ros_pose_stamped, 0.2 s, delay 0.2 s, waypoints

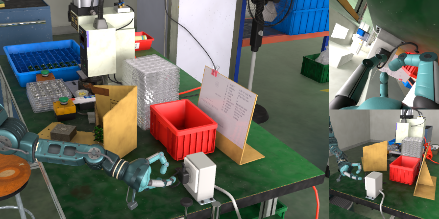R 686 -320 81, 94 -7 -35, 7 100 0, 10, tips 0 0 152, 17 10 113, -17 10 113. Camera 142 -1334 885, 40 80 -44, 90 -44 3
pose: {position: {x: 0.6858, y: -0.3198, z: 0.0813}, orientation: {x: 0.031, y: 0.820, z: -0.020, w: 0.572}}
gripper: {position: 0.0098}
thumb: {thumb_x: 0.0000, thumb_y: -0.0002, thumb_z: 0.1523}
index: {index_x: 0.0170, index_y: 0.0098, index_z: 0.1130}
middle: {middle_x: -0.0171, middle_y: 0.0099, middle_z: 0.1130}

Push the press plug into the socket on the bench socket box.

pose: {position: {x: 0.7052, y: -0.3213, z: 0.0797}, orientation: {x: 0.031, y: 0.820, z: -0.020, w: 0.572}}
gripper: {position: 0.0106}
thumb: {thumb_x: 0.0000, thumb_y: 0.0004, thumb_z: 0.1528}
index: {index_x: 0.0172, index_y: 0.0098, index_z: 0.1125}
middle: {middle_x: -0.0173, middle_y: 0.0099, middle_z: 0.1125}
